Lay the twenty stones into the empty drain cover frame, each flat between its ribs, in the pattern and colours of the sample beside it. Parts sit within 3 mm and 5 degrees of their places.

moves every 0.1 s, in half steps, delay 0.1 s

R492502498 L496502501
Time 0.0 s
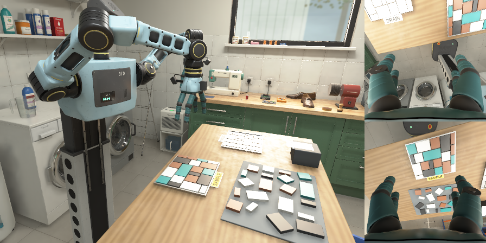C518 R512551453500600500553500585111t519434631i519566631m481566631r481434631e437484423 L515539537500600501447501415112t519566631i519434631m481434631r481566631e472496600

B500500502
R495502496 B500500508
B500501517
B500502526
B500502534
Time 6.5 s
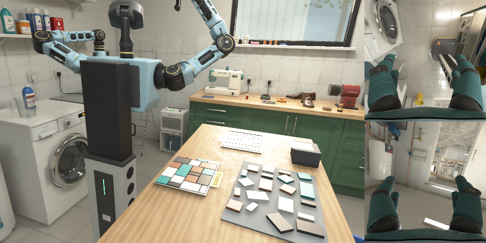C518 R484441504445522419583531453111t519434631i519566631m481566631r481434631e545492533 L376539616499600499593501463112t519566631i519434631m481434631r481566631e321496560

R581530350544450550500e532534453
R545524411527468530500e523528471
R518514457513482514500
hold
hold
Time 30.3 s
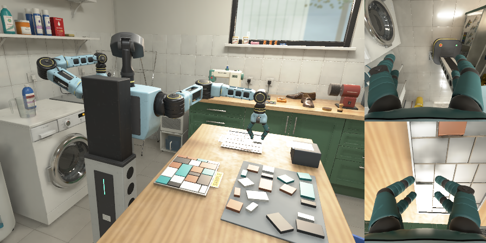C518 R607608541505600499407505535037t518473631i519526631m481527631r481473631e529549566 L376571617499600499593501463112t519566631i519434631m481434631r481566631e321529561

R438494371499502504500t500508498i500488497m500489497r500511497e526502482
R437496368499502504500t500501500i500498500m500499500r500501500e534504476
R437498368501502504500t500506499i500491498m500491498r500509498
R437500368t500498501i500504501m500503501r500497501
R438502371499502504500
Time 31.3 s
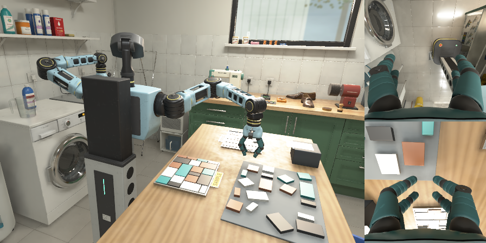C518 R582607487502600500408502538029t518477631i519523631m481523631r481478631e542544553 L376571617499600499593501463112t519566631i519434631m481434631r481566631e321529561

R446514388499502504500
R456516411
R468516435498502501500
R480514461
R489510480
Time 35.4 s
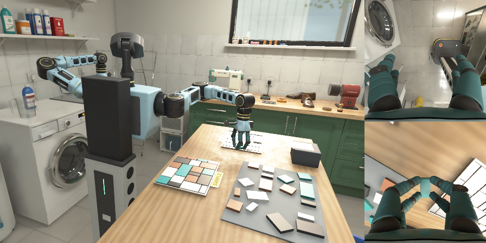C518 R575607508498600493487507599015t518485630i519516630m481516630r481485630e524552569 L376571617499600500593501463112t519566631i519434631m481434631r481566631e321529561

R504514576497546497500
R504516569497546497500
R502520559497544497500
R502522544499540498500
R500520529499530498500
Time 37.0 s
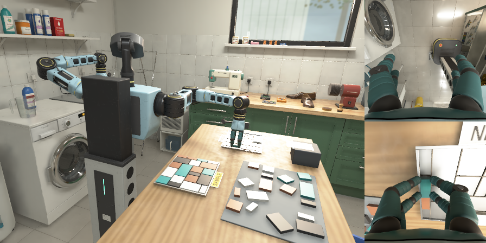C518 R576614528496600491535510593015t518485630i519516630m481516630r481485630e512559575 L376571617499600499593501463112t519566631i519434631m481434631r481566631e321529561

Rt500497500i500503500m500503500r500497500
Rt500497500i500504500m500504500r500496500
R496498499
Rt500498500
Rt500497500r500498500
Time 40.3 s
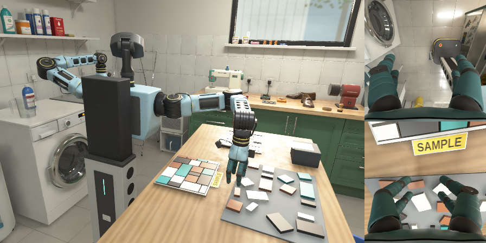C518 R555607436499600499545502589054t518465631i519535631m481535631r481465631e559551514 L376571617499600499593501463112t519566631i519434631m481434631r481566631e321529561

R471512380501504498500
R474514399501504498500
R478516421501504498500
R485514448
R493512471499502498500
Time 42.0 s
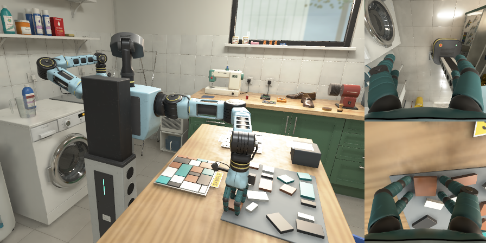C518 R549616413500600500548500588050t518467631i519534631m481534631r481467631e556557487 L376571617499600499593501463112t519566631i519434631m481434631r481566631e321529562

Rt500505500i500495500m500495500r500505500
Ri500495500
Rt500503499i500495499m500495499r500505499
Rt500509498i500486497m500486497r500514497
Rt500515496i500477494m500476493r500524493
R499508498t500516496i500475493m500474492r500525492
R499500498i500476493m500475492
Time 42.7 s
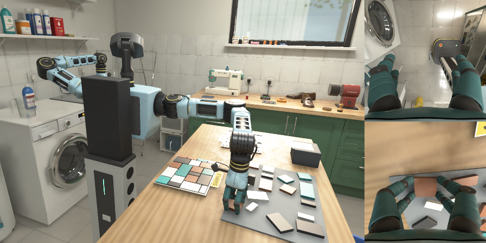C518 R549616413500600500548500588040t518472631i519529631m481529631r481472631e556557487 L376571617499600499593501463112t519566631i519434631m481434631r481566631e321529561

R499484498
R500470508500498500500t500514496i500477493
R504464530t500513496i500478493m500477493r500522493
R511468559
R517474588500498500500e520478595
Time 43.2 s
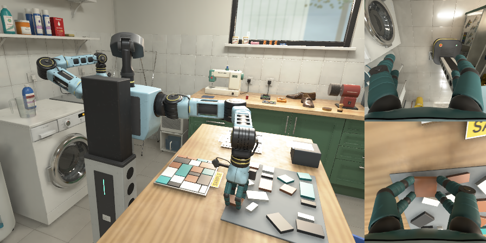C518 R550613414500600500548500588040t518473630i519529631m481529631r481472631e557556489 L376571616499600500593501463112t519566631i519434631m481434631r481566631e321529561

R525480606502496501500t500514496i500477493m500476492r500524492
R527484620502496501500
R528488624502496501500
R528490626502496501500
R527492628
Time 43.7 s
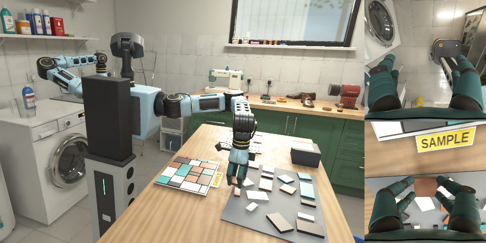C518 R556608439501600499546501589040t518472630i519529631m481528631r481472631e559551511 L376571617499600500593501463112t519566631i519434631m481434631r481566631e321529561

R527492628504496501500
R529494626
R529496626502496501500e448506627
R529498626
R527498628502496501500
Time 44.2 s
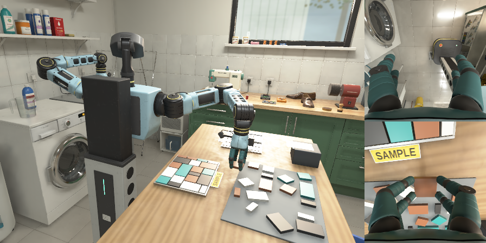C518 R563606466501600499543501590040t518473630i519529631m481528631r481472631e553548538 L376571617499600500593501463112t519566631i519434631m481434631r481566631e321529561

R527500628
R527500628504496501500
R529502626
R529502626502496501500
R529504628502496501500
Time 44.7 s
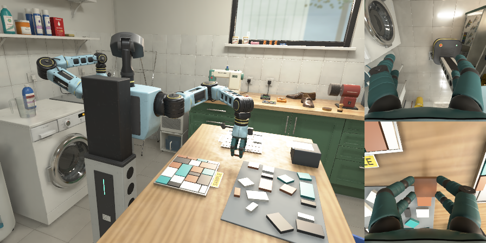C518 R570606493500600499541500591040t518473630i519529631m481528631r481472631e537550559 L376571617499600500593501463112t519566631i519434631m481434631r481566631e321529561

R529506628502496501500
R529506628502496501500
R529508628
R529510628502496499500
R529512628
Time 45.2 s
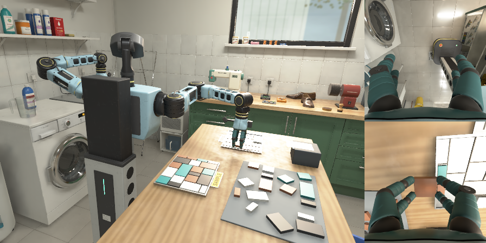C518 R576608520500600499539501592040t518473630i519529631m481528631r481472631e521552571 L376571617499600500593501463112t519566631i519434631m481434631r481566631e321529561

R528514624502496499500
R524516615
R520518599502496501500
R516520577
R509518550
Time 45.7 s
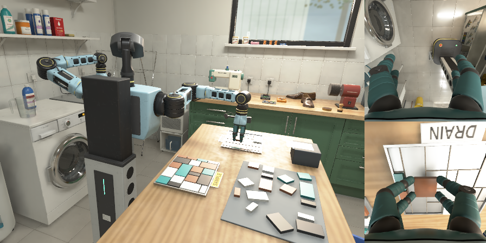C518 R582611544500600499537501593040t518473630i519529631m481528631r481472631e511555575 L376571617499600499593501463112t519566631i519434631m481434631r481566631e321529561

R503514526502498499500
hold
R498504501
hold
hold
hold
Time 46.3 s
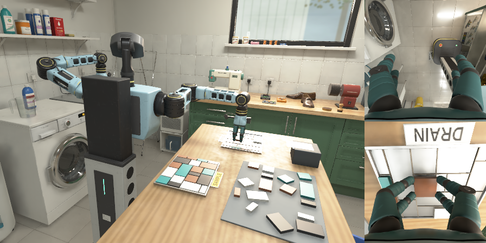C518 R584613549500600500536500593040t518473630i519529631m481528631r481472631e510556576 L376571617499600499593501463112t519566631i519434631m481434631r481566631e321529561

R497504497500498500500
R497508495
R497512495
R499514496500498500500t500510498i500482495m500481495r500518495
R499510498t500504500i500494499m500493499r500506499
R496508499t500499500i500501500m500501500r500499500
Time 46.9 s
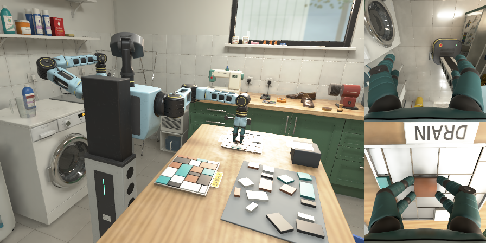C518 R584615548500600500535500594040t518472630i519529631m481528631r481472631e510557575 L376571617499600499593501463112t519566631i519434631m481434631r481566631e321529561

R496502499t500497500i500503500m500503500r500497500
Rt500495500i500505500m500505500r500495500
R496498499t500495500i500506500m500505500r500494500
Ri500504500r500496500
hold
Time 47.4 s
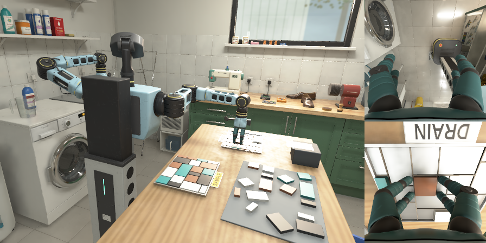C518 R584616548500600500534500594050t518467631i519533631m481533631r481467631e511557575 L376571617499600499593501463112t519566631i519434631m481434631r481566631e321529561

Rm500501500
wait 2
R496484499
R495470495501498498500t500506500i500494500m500494500r500506500
R492464475501490498500t500512500i500488500m500488500r500512500
R489470449500482500500m500488500r500512500
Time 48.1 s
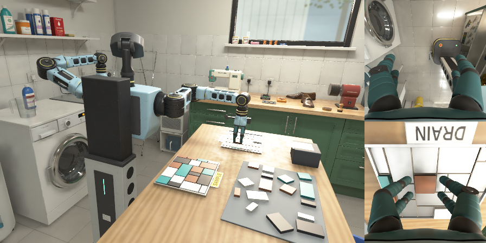C518 R584613548500600500534500594049t518468631i519533631m481533631r481467631e510556575 L376571617499600499593501463112t519566631i519434631m481434631r481566631e321529561

R486476415500474500500t500502500i500497500m500496500r500503500
R482482391500472500500t500507498i500489497m500489497r500511497
R479484372498470499500t500502500i500497499m500496499r500504499
R476488363498470501500t500508498i500488497m500487497r500513497
R477490359498470501500t500499501i500501501m500502501r500498501
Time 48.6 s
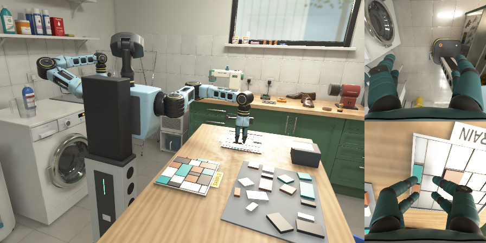C518 R582608532500600501518499598026t518479630i519521630m481520630r481480630e516553573 L376571617499600499593501463112t519566631i519434631m481434631r481566631e321529561

R475492358498472499500t500504499i500494499m500494499r500506499
R477494359498472499500t500497502i500504502m500506502r500494502
R475494356498472499500t500498501
R475496356498470499500
R475498356498470499500
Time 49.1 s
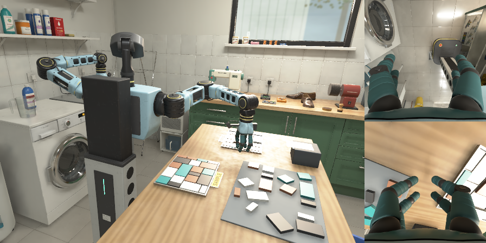C518 R577606499500600501494499600025t518479631i519520630m481521631r481479631e532550564 L376571617499600499593501463112t519566631i519434631m481434631r481566631e321529561

R475498356498470499500m500501500r500499500
R475500356498470501500
R477502357498470499500
R477502357498472499500
R475504356498472499500
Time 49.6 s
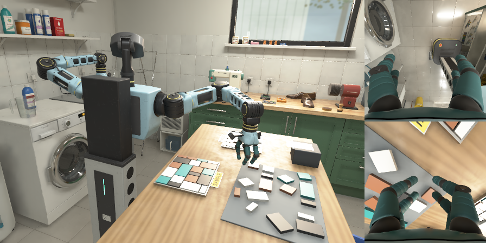C518 R572606470500600501472499596027t518478631i519522631m481522631r481478631e549547544 L376571617499600499593501463112t519566631i519434631m481434631r481566631e321529561

R475504356496472499500
R475506356496470499500
R475506356496470499500
R475508356498470499500
R477510359499470498500
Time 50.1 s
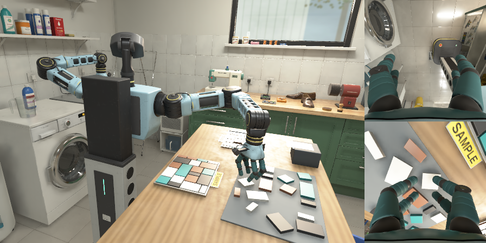C518 R568607440499600501453499588027t518478631i519522631m481522631r481478631e559548517 L376571617499600499593501463112t519566631i519434631m481434631r481566631e321529561

R477510367499470498500
R477512380497472497500
R481514403497474497500
R487516428497478497500
R491512456498486499500
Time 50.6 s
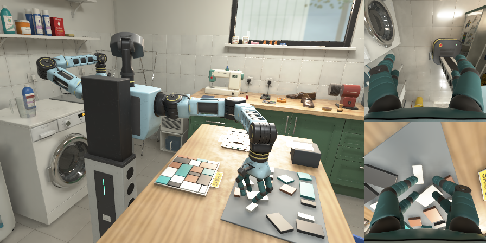C518 R564609415499600501435499576027t518478631i519522631m481522631r481478631e557555491 L376571617499600499593501463112t519566631i519434631m481434631r481566631e321529561

R496510478498492499500
hold
hold
hold
hold
hold
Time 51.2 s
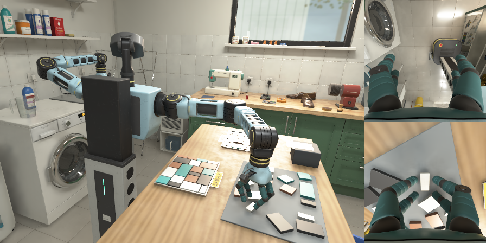C518 R564611411500600500432500573027t518478631i519522631m481522631r481478631e556556486 L376571617499600499593501463112t519566631i519434631m481434631r481566631e321529562

R498502499
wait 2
R497516497
R497530497
R497536497
R497530497t500505500i500495500m500495500r500504500
R497520497
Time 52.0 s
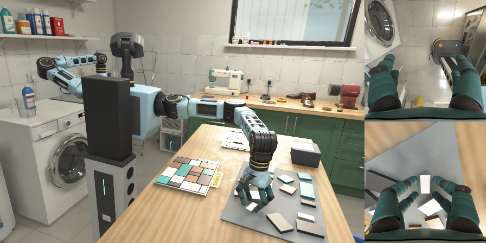C518 R564614411500600500432500573027t518478631i519522631m481522631r481478631e556557486 L376571617499600499593501463112t519566631i519434631m481434631r481566631e321529562

R496512499r500504500
Rt500504500i500496500m500495500r500504500
Rt501500500r500504500
Rt500504499i500495499m500495499r500505499
Rt500509496i500486494m500487495r500513495
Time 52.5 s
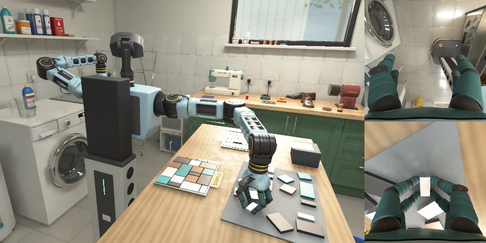C518 R563616411500600500432500573018t519482631i519517631m481517631r481482631e556557486 L376572617499600499593501463112t519566631i519434631m481434631r481566631e321529561

Rt500515493i500478489m500478490r500521490
Rt500515494i500477489m500478490r500522490
R499500498
R499486498
R499464498
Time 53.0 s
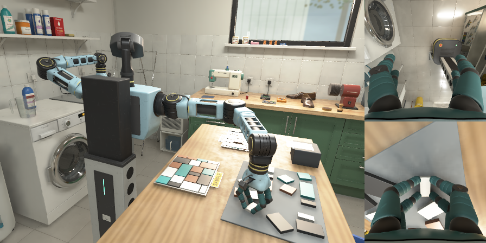C518 R564616411500600500432500573015t519484630i519516630m481516630r481484630e556557486 L376571617499600499593501463112t519566631i519434631m481434631r481566631e321529561

R496438499
R496436501
R496458499
hold
R497498497
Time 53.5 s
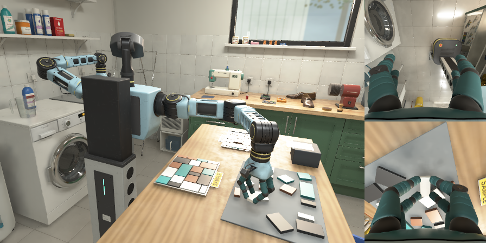C518 R564606411500600500432500573015t519484630i519516630m481516630r481484630e556556486 L376571617499600499593501463112t519566631i519434631m481434631r481566631e321529562

hold
hold
hold
hold
B504500500
B515501501
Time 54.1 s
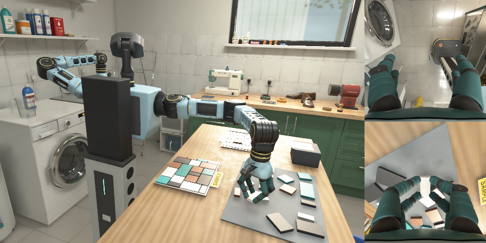C518 R564606411500600500432500573015t519484630i519516630m481516630r481484630e556556486 L376571617499600499593501463112t519566631i519434631m481434631r481566631e321529562

B530502502
B544503502
B553504502
B555504502
B551504502
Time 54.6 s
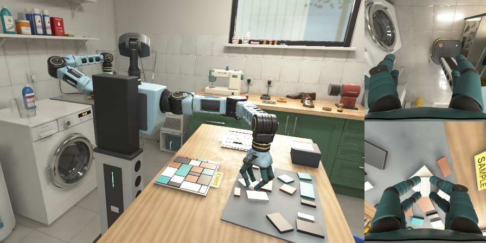C518 R571606432500600499431500572015t519484630i519516630m481516630r481484630e561556503 L382572636499600499593501464112t519566631i519434631m481434631r481566631e325529577

B540503502
B525503502
hold
L518498501
L509498498
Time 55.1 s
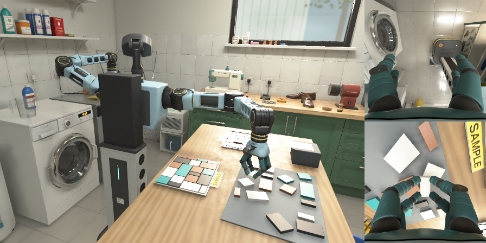C518 R574606446500600500431500572015t519484630i519516630m481516630r481484630e566556521 L383572649499600500594501465112t519566631i519434631m481434631r481566631e331527595

hold
L495502505501500498500
hold
hold
hold
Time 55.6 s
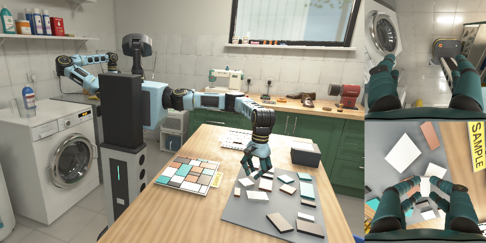C518 R575606445500600500431500572015t519484630i519516630m481516630r481484630e566556521 L385572649499600500594501465112t519566631i519434631m481434631r481566631e331527596

hold
hold
hold
R499498525500496500500
R501500550500492500500
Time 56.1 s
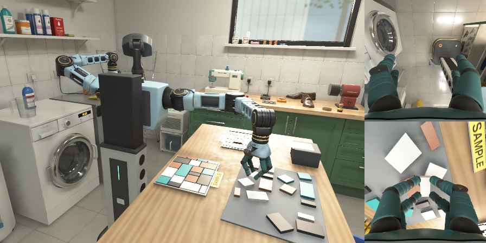C518 R575607445500600500431500572015t519484630i519516630m481516630r481484630e566556521 L385572649499600500594501465112t519566631i519434631m481434631r481566631e331527596

R503500586500488500500
R503500609500488500500
R504500630500488500500
R503498638501488502500
R504498642501488502500
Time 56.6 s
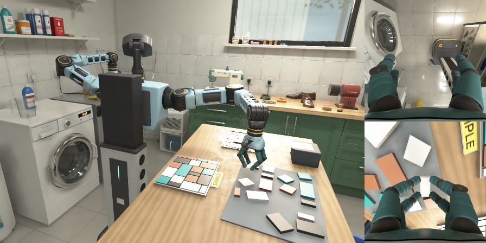C518 R576607465501600499425501567015t519484630i519516630m481516630r481484630e569550538 L385572649499600500594501465112t519566631i519434631m481434631r481566631e331527596

R502498642501488502500
R502498642501488502500
R503498640502488501500e455490627
R505498640504488501500e445496624
R505498640504488501500e435504621
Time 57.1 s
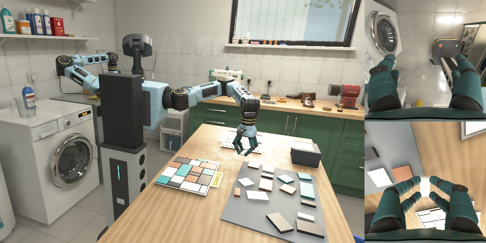C518 R577607495501600499420501560015t519484630i519516630m481516630r481484630e564545567 L385572649499600500594501465112t519566631i519434631m481434631r481566631e331527596

R505498640501486502500e425504614
R503500640501486502500
R502500642502488501500
R502502642502488501500
R505502640504488501500
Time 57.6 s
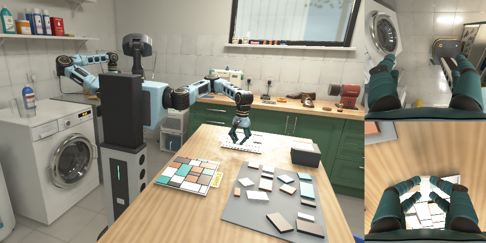C518 R578607525500600499415501552015t519484630i519516630m481516630r481484630e548546592 L385572649499600500594501465112t519566631i519434631m481434631r481566631e331527596

R505504640504488501500
R505504640502488501500
R505506640502488501500
R505508640502488501500
R505512638502488501500
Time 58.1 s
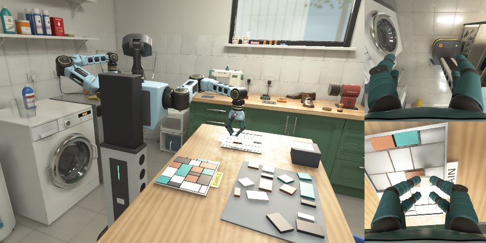C518 R579608554500600499410501545015t519484630i519516630m481516630r481484630e526548606 L385572649499600500594501465112t519566631i519434631m481434631r481566631e331527595

R505516632502488501500
R504518619502488501500
R504522597504488501500
R503522571504490499500
R503518542
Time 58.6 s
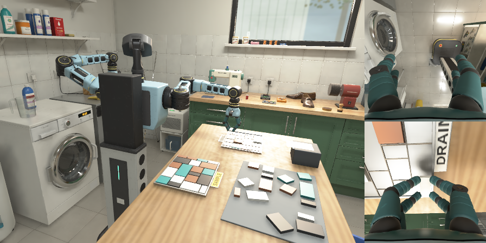C518 R580611580500600499407500537015t519484630i519516630m481516630r481484630e511552611 L385572649499600500594501465112t519566631i519434631m481434631r481566631e331527595

R501510519
R501504504
Rt500513495i501477489m501478490r501520491
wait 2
R501500498
hold
R503500497
hold
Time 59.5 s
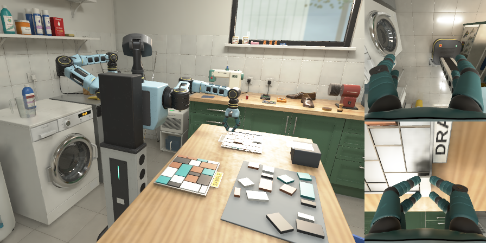C518 R580613584500600500406500535015t519484630i519516630m481516630r481484630e509553611 L385572649499600500594501465112t519566631i519434631m481434631r481566631e331527595

hold
R502498499
hold
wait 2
R501502498
R501504496500498500500
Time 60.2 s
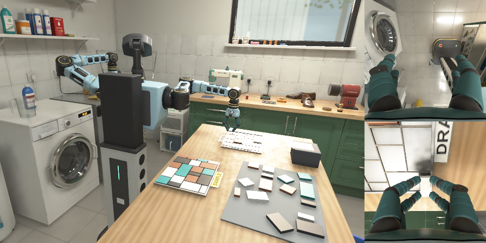C518 R581613584500600500406500535015t519484630i519516630m481516630r481484630e510553611 L385572649499600500594501465112t519566631i519434631m481434631r481566631e331527595

R501508496
R501510496t500510497i501482493m501483493r501516494
R501510498t500503499i500494498m500494498r500505498
Rt500499500i500501500m500501500r500499500
Rt500497500i500503500m500503500r500497500
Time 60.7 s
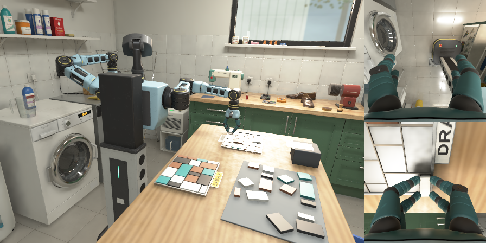C518 R581615583500600500406500534016t519483630i519516630m481516630r481483630e510554611 L385572649499600500594501465112t519566631i519434631m481434631r481566631e331527595

Rt500497500i500504500m500504500r500497500
hold
R501498498
Rt500498500i500502500m500502500r500498500
R501498498i500502500m500502500
Rt500498500r500498500
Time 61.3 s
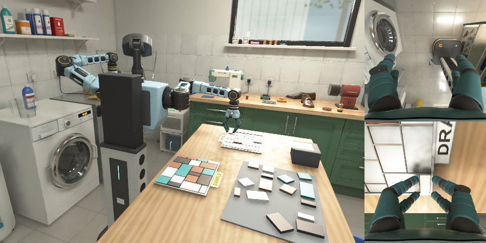C518 R581615583500600500406500534025t519479630i519521631m481521630r481479630e510554611 L385572649499600500594501465112t519566631i519434631m481434631r481566631e331527595

hold
Rt500499501m500501501r500499501
hold
R501492498
R501478498
R500468485500506500500t500488500i500512501m500512500r500488500
R497470464500516500500t500487500i500514501m500513500r500487500
R496476432500524500500
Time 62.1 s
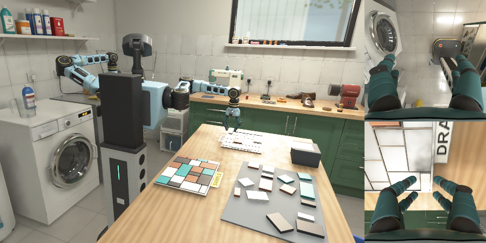C518 R581611582500600500407500536037t519472632i519526631m481527632r481473632e510553611 L385572649499600500594501465112t519566631i519434631m481434631r481566631e331527595

R493484405499528502500i500506500
R493486382499530502500
R492488369500530500500
R492490365500532500500
R490492362498532499500
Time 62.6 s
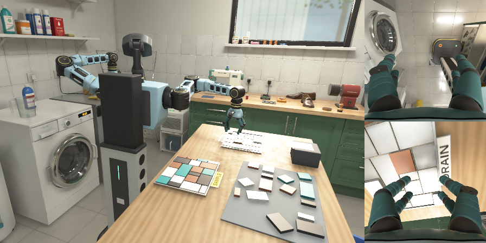C518 R579608564500600500415500552054t519465631i519535632m481535631r481465631e518550609 L385572649499600500594500465112t519566631i519434631m481434631r481566631e331527595

R491494361498532501500
R491496361498530501500
R491496361498530499500
R491496361498530499500
R491496361498530499500
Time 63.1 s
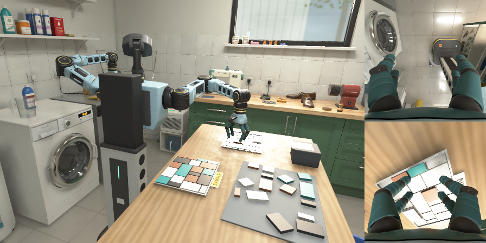C518 R577607535500600501429499570054t519465631i519535632m481535631r481465631e538548600 L385572649499600500594500465112t519566631i519434631m481434631r481566631e331527595

R491498361498530499500
R491500361498530499500
R491500361498530499500
R491500361498532499500
R489500360498532499500
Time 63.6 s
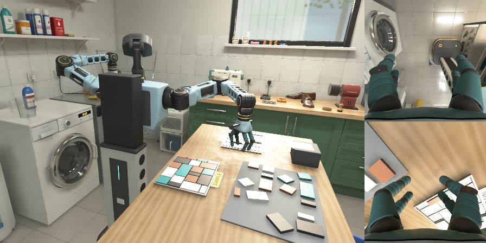C518 R576606504500600501448499585054t519465631i519535632m481535631r481465631e558546580 L385572649499600500594500465112t519566631i519434631m481434631r481566631e331527596

R489502360498532499500
R489502360498530499500
R489502360498530499500
R489504360498530499500
R489504360498530499500
